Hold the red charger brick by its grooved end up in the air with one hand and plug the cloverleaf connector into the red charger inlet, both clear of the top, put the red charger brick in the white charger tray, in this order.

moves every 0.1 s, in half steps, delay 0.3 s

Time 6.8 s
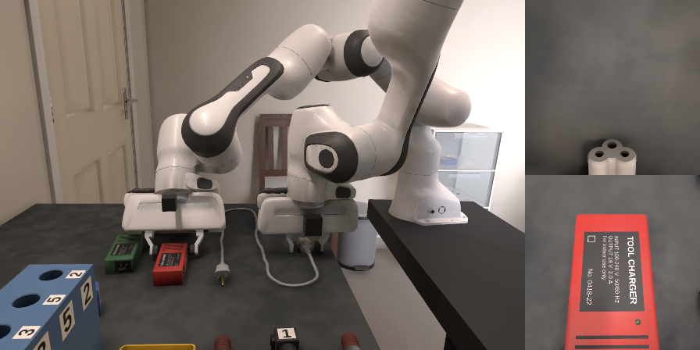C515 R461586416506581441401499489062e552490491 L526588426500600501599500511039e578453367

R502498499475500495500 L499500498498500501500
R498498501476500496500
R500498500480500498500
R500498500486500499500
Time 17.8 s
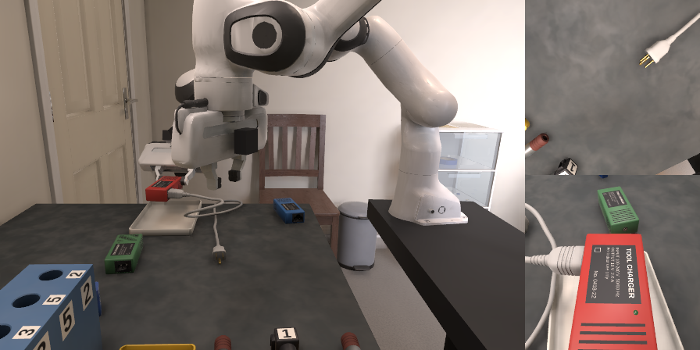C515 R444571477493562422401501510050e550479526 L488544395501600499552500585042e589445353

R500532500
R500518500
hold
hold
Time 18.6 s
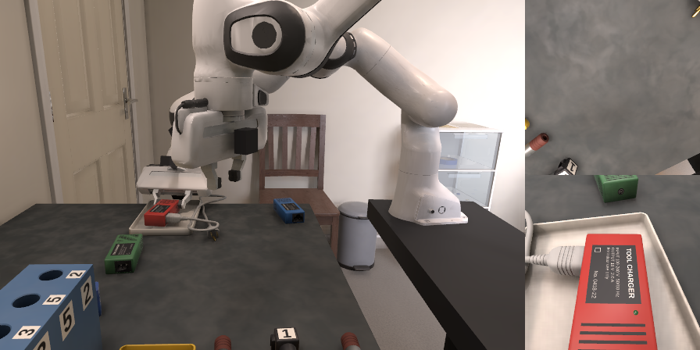C515 R443584477492562422401501510050e546487526 L488543395501600499552500585042e589445353

hold
L500502500
hold
hold
hold
R500500500501500502510
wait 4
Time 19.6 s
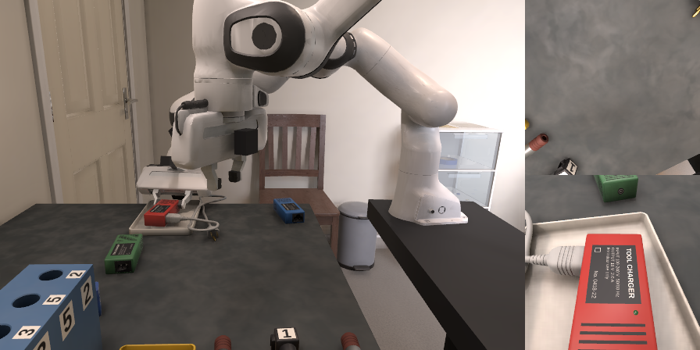C515 R443584477492562422401501511050e546487526 L488544395501600499552500585042e589445353

hold
R500498500
R500484500
R500466500
R499442506
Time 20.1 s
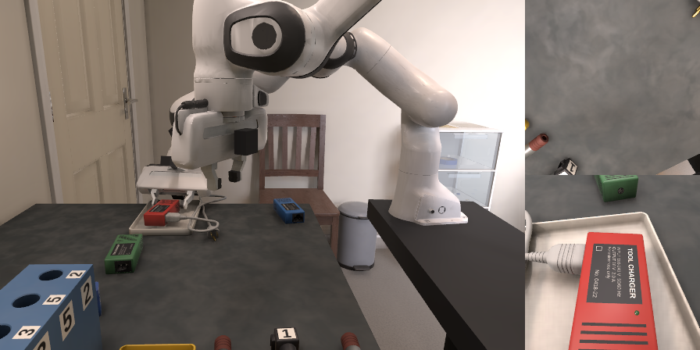C515 R443584477492562422401500510060e546487526 L488544395501600499552500585042e589445353

R501424510
R503418519
R502424522
R502440522
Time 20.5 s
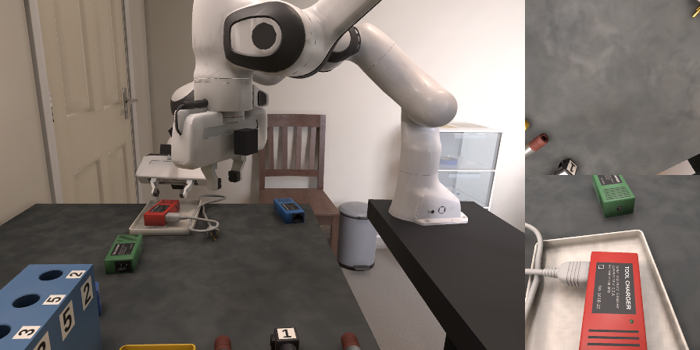C515 R443572479492562422401500511060e550480526 L488544395501600499552500585042e589445353

R501454517
R502476509
R500492503
hold
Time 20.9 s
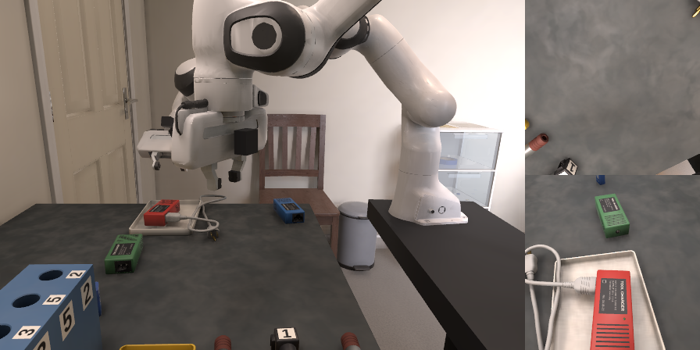C515 R444558483492562422401500511060e555472528 L488544395501600499552500585042e589445353

hold
hold
hold
hold
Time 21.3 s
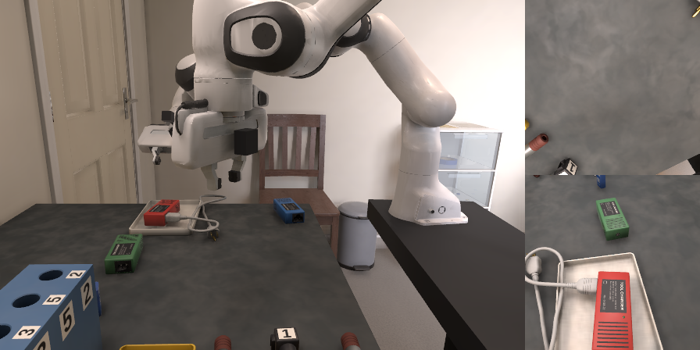C515 R444557483492562422401500511060e555472528 L488544395501600499552500585042e589445353

hold
hold
hold
hold
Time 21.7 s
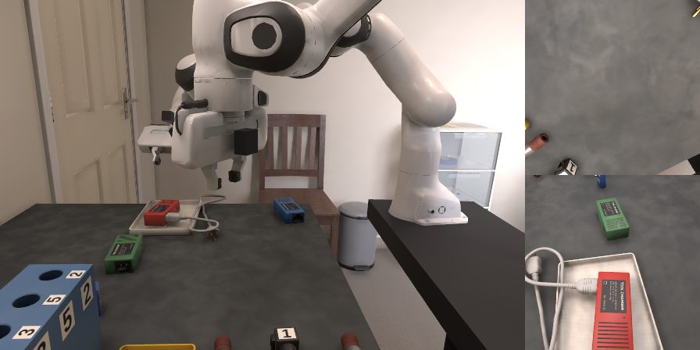C515 R444557483492562422401500510060e555472528 L488544395501600499552500585042e589445353

hold
hold
hold
hold
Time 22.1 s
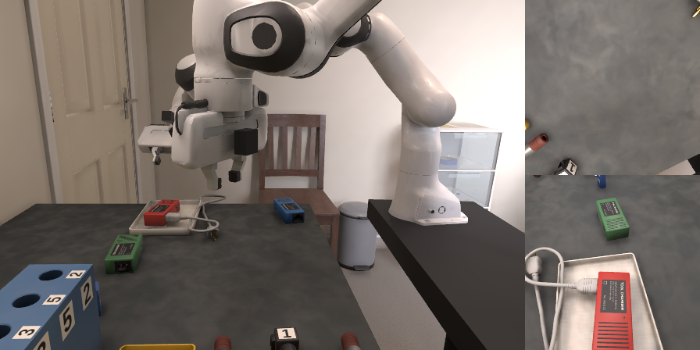C515 R444557483492562422401500510060e555472528 L488544395501600499552500585042e589445353

done
